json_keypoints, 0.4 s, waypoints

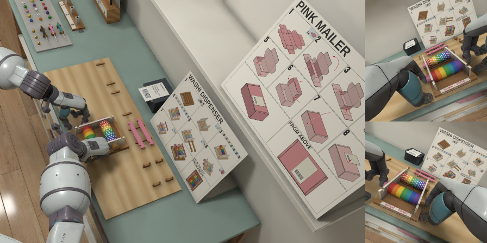R 663 -51 52, 0 17 -99, 100 0 0, 8, tips 21 38 153, 23 79 155, 8 54 93. L 653 123 51, 1 -17 -99, -100 -3 0, 20, tips 21 -30 153, 22 -86 155, 9 -54 92. Base. Camera 403 -839 1388, 39 48 -79, 88 -45 16
{"right": {"points": [663.3, -71.2, 170.7, 649.2, -51.2, 52.4, 677.5, -51.1, 52.4], "thumb": [21.4, 37.9, 153.5], "index": [23.2, 78.7, 155.2], "middle": [8.5, 54.3, 92.8]}, "left": {"points": [652.1, 143.5, 169.6, 633.0, 122.7, 51.3, 672.6, 124.0, 51.3], "thumb": [21.3, -29.8, 153.2], "index": [22.4, -85.6, 155.0], "middle": [8.7, -53.9, 92.5]}, "base": [0.0, 0.0, 0.000]}

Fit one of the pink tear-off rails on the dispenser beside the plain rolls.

{"right": {"points": [663.2, -76.4, 171.0, 649.1, -56.2, 52.7, 677.0, -55.8, 52.8], "thumb": [21.6, 38.0, 153.5], "index": [23.4, 78.7, 155.0], "middle": [8.4, 53.5, 93.1]}, "left": {"points": [652.2, 149.6, 169.5, 632.9, 128.8, 51.3, 672.1, 129.5, 51.3], "thumb": [21.7, -29.3, 153.2], "index": [22.4, -86.2, 154.9], "middle": [8.7, -53.9, 92.6]}, "base": [0.0, 0.1, 0.000]}
